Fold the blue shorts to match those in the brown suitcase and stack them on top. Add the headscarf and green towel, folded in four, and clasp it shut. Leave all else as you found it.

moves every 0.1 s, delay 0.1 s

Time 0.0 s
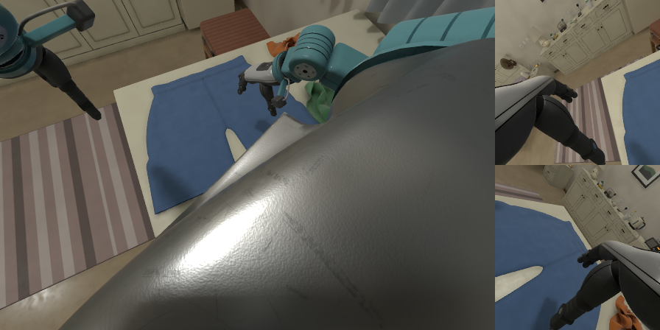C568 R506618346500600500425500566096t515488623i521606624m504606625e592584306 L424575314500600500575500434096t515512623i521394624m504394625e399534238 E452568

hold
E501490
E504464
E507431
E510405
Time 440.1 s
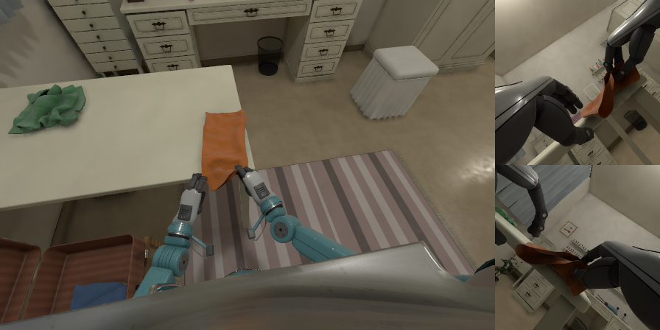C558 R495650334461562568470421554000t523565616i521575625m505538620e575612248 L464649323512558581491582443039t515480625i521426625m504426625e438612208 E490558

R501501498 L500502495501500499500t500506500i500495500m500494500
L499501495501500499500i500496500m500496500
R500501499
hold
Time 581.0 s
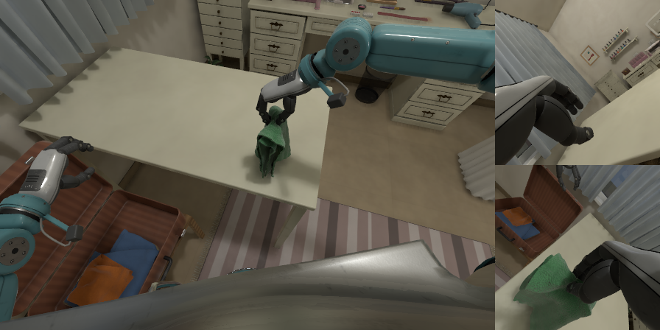C558 R516598344500600500403500525006t515538623i520559625m504559625e603541306 L405603318500571570501570429037t515479624i521427626m504427625e408600197 E490558

hold
hold
hold
hold
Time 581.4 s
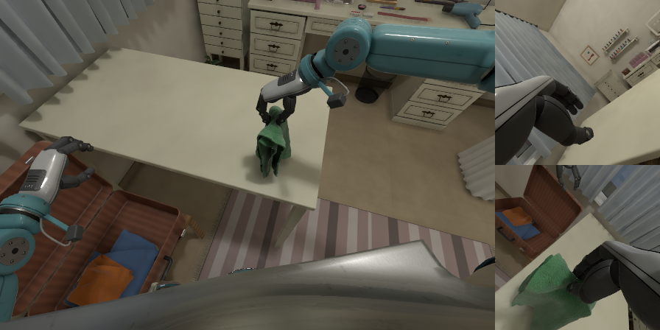C558 R516598344500600500403500525006t515538623i520559625m504559625e603541306 L405603318500571570501570429037t515479624i521427626m504427625e408600197 E490558

hold
hold
hold
hold
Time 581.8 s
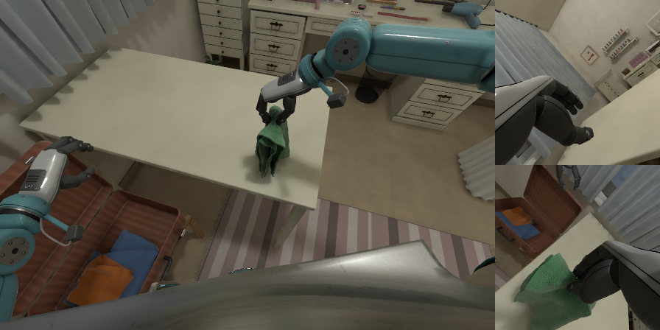C558 R516598344500600500403500525006t515538623i520559625m504559625e603541306 L405603318500571570501570429037t515479624i521427626m504427625e408600197 E490558

hold
hold
hold
hold
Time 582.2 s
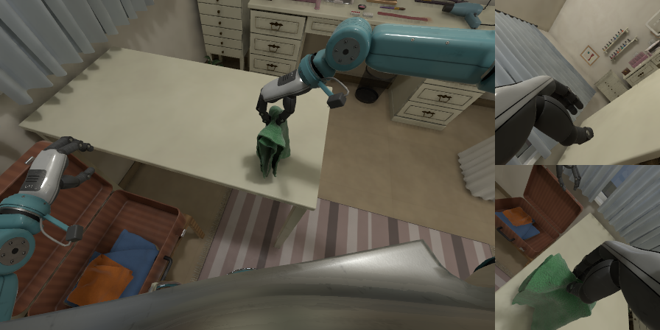C558 R516598344500600500403500525006t515538623i520559625m504559625e603541306 L405603318500571570501570429037t515479624i521427626m504427625e408600197 E490558

hold
hold
hold
hold
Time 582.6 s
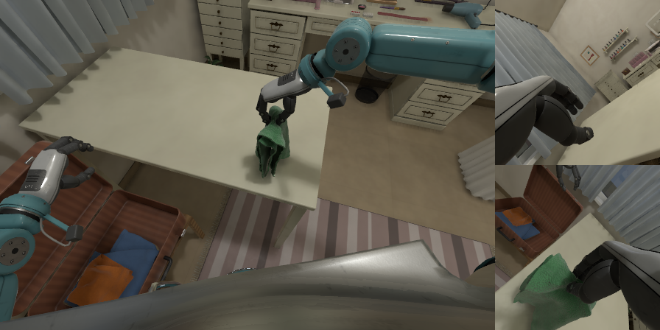C558 R516598344500600500403500525006t515538623i520559625m504559625e603541306 L405603318500571570501570429037t515479624i521427626m504427625e408600197 E490558

hold
hold
hold
hold
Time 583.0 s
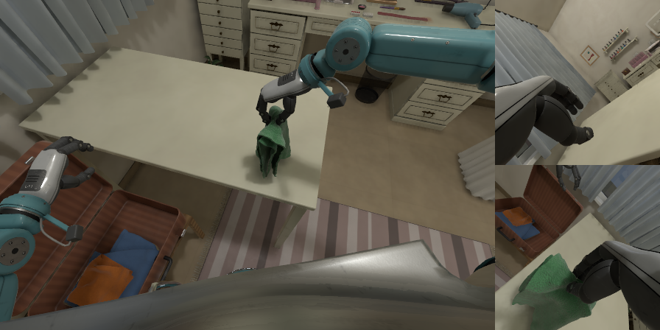C558 R516598344500600500403500525006t515538623i520559625m504559625e603541306 L405603318500571570501570429037t515479624i521427626m504427625e408600197 E490558

hold
hold
hold
hold
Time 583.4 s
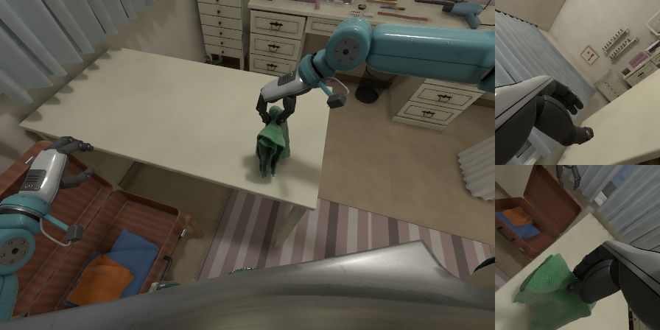C558 R516598344500600500403500525006t515538623i520559625m504559625e603541306 L405603318500571570501570429037t515479624i521427626m504427625e408600197 E490558

hold
hold
R500497501501505501500
R501495502501510501500
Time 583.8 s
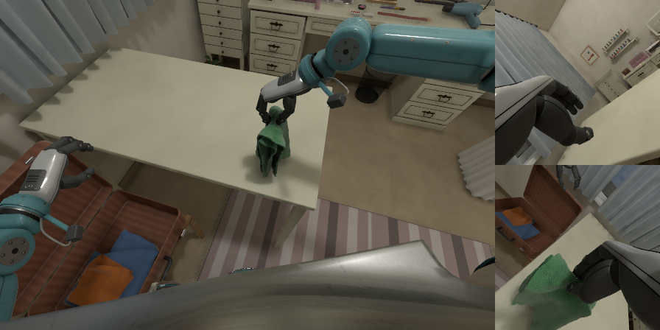C558 R516598344500600500403500526006t515538623i520559625m504559625e603541306 L405603318500571570501570429037t515479624i521427626m504427625e408600197 E490558

R502495503500511501500
R502495503500511502500
R502495503501512502500
R502495503501512501500
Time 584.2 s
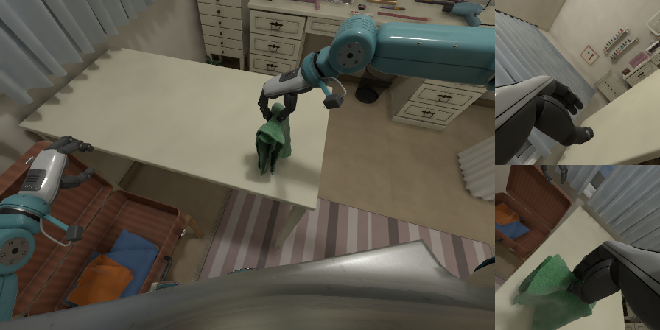C558 R517596345498600501409498541006t514538623i520559625m504559625e605540305 L405603318500571570501570429037t515479624i521427626m504427625e408600197 E490558

R502496503501511501500
R502497503501511501500m500486494
R502498503501512501500
R501499502501512501500i500475488
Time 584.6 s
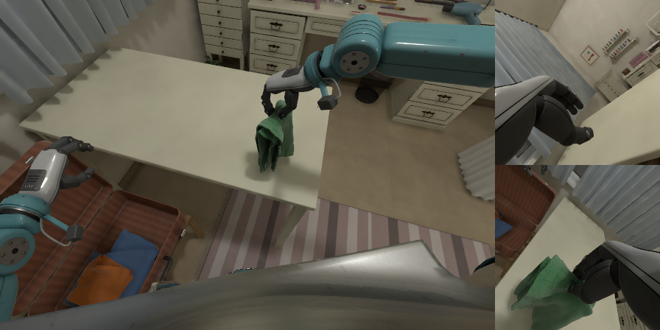C558 R518594347496600503418495556006t512538623i520558625m504560625e606540304 L405603318500571570501570429037t515479624i521427626m504427625e408600197 E490558

R501500502501511500500t508535481
R502500502501511500500
R502499502501512501500
R502499502501512501500
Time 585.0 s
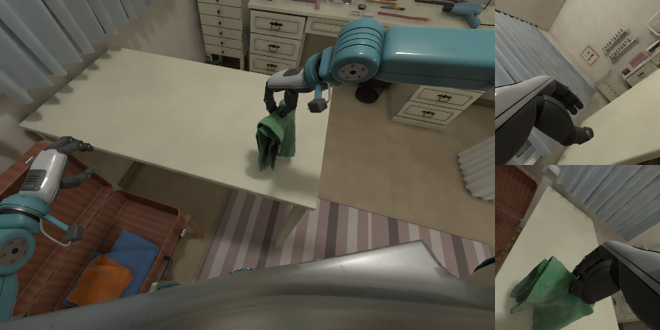C558 R518594348496600505427494568006t511538623i520558625m503560626e606540304 L405603318500571570501570429037t515479624i521427626m504427625e408600197 E490558

R501500503501511500500
R501500503502511500500e498499502
R501500502502511500500
R502500502501512500500
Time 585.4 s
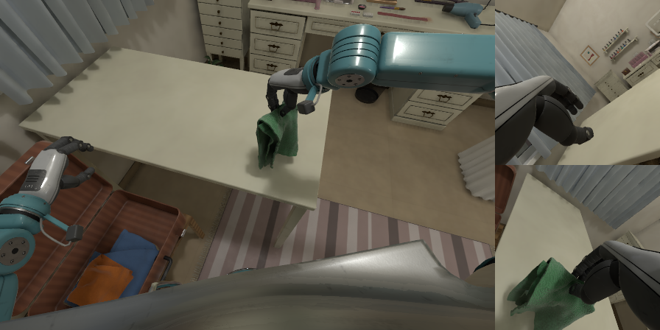C558 R519594349497600508441492580005t510538623i520557625m503560626e605541305 L405603318500571570501570429037t515479624i521427626m504427625e408600197 E490558

R502500502501512500500t510535482m502485493
R501500502501511501500
R501500502501511501500i500476489
R502499503501512500500
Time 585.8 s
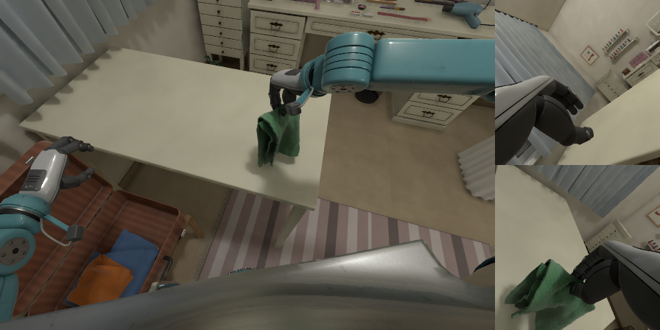C558 R520594350497599510456490589005t509538623i520556624m505561626e603543306 L405603318500571570501570429037t515479624i521427626m504427625e408600197 E490558

R502499503502512500500
R501500502502511500500t511536481i500477488m499484492
R501500502501511500500
R502500502501511501500
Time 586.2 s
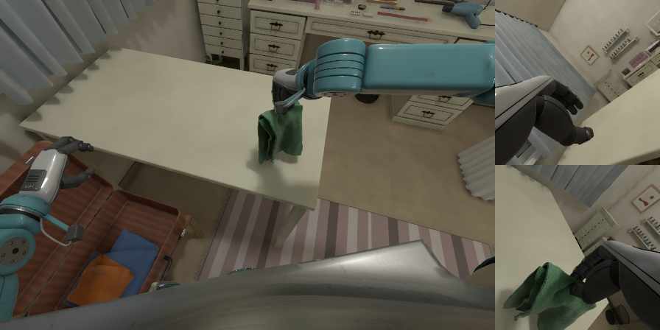C558 R520594351499599512472488595005t508538623i520555625m505560626e600544308 L405603318500571570501570429037t515479624i521427626m504427625e408600197 E490558

R502500502501511501500
R501500502501512500500e491499506
R501500503501512500500
R501500503501511500500
